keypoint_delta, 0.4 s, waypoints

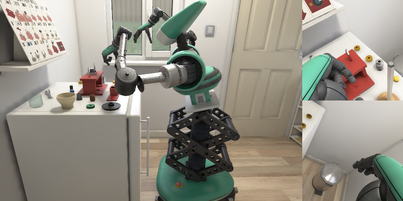R -57 105 1517, 0 100 0, -99 0 16, 96, tips 15 -12 123, 21 106 124, 4 106 125, -13 107 122, -28 104 102. L -229 212 1196, 5 94 34, 99 1 -17, 18, tips 15 -24 124, 15 -69 125, 6 -43 75, -10 -40 66, -22 -39 59. Base. Camera 1219, 1 35 94, 100 -2 0

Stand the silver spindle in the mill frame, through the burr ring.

R500500500500500500500500500 L518504496493492522507492518t500496500i500504499m500500499r500500500l500500500 B500500500
